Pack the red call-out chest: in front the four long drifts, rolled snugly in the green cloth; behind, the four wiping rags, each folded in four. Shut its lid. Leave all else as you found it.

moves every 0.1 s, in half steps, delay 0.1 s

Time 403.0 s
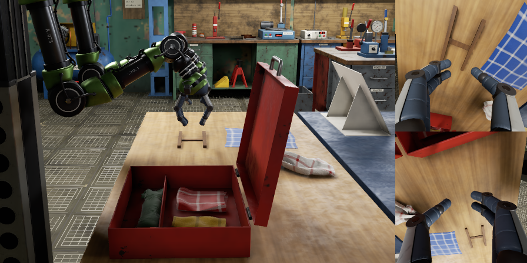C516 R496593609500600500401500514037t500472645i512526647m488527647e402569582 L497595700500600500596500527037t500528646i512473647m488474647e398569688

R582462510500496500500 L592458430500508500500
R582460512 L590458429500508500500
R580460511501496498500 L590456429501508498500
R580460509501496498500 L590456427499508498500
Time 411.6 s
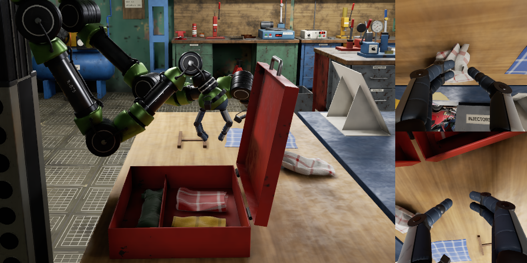C516 R510604601500600500401500516032t500475646i512524646m488524647e425600586 L561619641541591492518500598024t500521646i512480647m488480647e454576660

L507514498
L509520498
L509522498
L511524499
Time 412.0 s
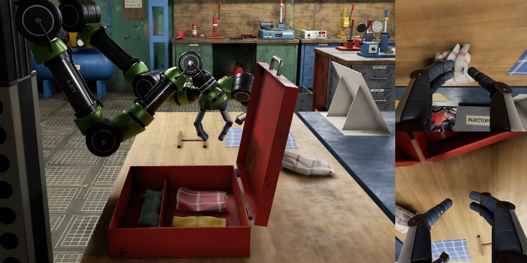C516 R510604601500600500401500516032t500475646i512524646m488524647e425600586 L562621640541591492518500598024t500521646i512480647m488480647e455574660

L511524499
L511524499
L511524497
L511522497
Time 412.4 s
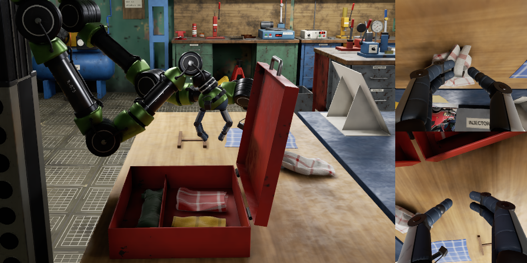C516 R510604601500600500401500516032t500475646i512524646m488524647e425600586 L564626640541591492518500598024t500521646i512480647m488480647e457572659

L509520498
L506516500
hold
L500504500
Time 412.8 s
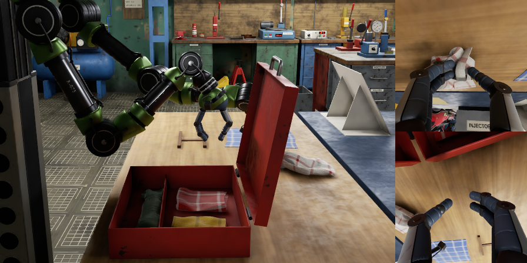C516 R510604601500600500401500516032t500475646i512524646m488524647e425600586 L566629640541591492518500598024t500521646i512480647m488480647e460569659

hold
hold
hold
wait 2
L497496503
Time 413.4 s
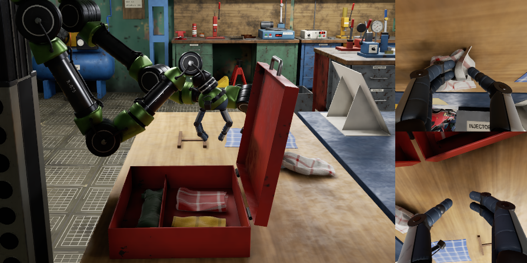C516 R510604601500600500401500516032t500475646i512524646m488524647e425600586 L566630639541591492518500598024t500521646i512480647m488480647e460568658

hold
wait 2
Lt500496500i500504500m500505500
Lt500495500i500505500m500506500
Lt500495500i500505500m500506500
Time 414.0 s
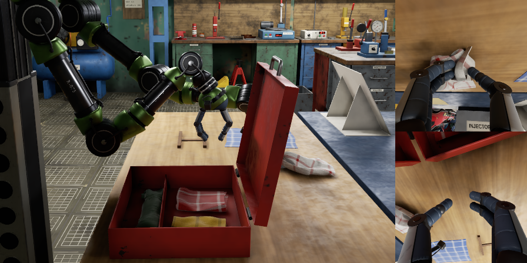C516 R510604601500600500401500516032t500475646i512524646m488524647e425600586 L566630640541591492518500598023t500520646i512480647m488481647e460568659

Lt500495500i500505500m500506500
Lt500495500i500505500m500506500
Lt500495500i500505500m500506500
Lt500495500i500505500m500507499
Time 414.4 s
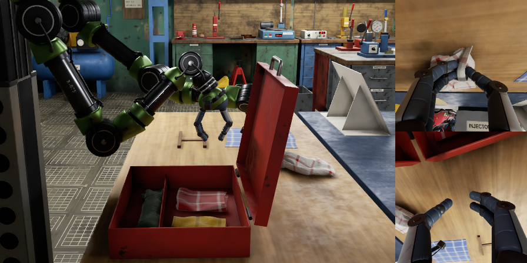C516 R510604601500600500401500516032t500475646i512524646m488524647e425600586 L566630640541591492518500598010t500514646i512486647m488488647e460568659

Lt500495500i500506500m500507499
Lt500495500i500506500m500506500
Lt500495500i500506500m500505500
Lt500494499i500506499m500506499
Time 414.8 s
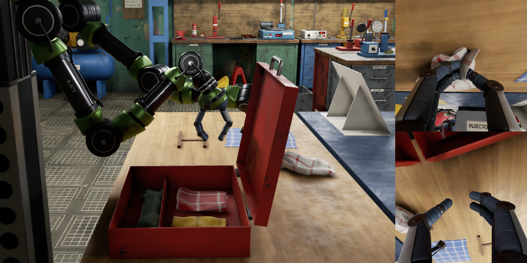C516 R510604601500600500401500516032t500475646i512524646m488524647e425600586 L566630640541591492518500598000t500509646i512492647m488494647e460568659

Lt500493499i500507499
Lt500494497i500505498m500506497
Lt500487494i500510495m500512495
Lt500481490i500515492m500517492
Lt500481490i500515493
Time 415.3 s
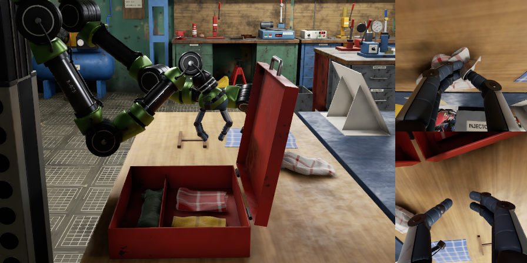C516 R510604601500600500401500516032t500475646i512524646m488524647e425600586 L566630640541591492518500598000t500507646i512495647m488495648e460568659

hold
hold
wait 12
R500498500 L495494503504506501500
R502498501 L494492507508512502500
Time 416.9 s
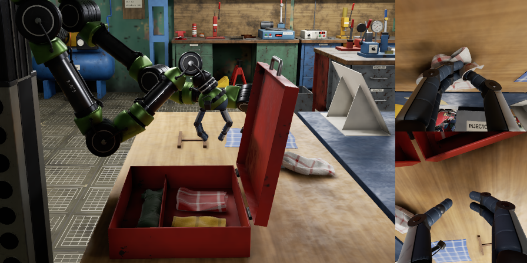C516 R510604601500600500401500516032t500475646i512524646m488524647e425600586 L566630640541591492518500598000t500507646i512496647m488496648e460568659

R505500504500498500500 L493488511511522505500
R509500505 L492486514515530506500
R512500508 L493482517517536507500
R518500509500498500500 L493484519517538507500
